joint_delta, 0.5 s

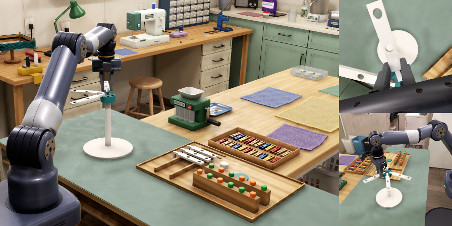R joints -28 57 30 -1 93 -24, 613 296 245, 1 -1 -100, 79 -61 2, 22. Torso joints 581. Base. Camera -689 -1161 869, 71 61 -35, 66 -75 4

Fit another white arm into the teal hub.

R500499501500500500515 B500500500
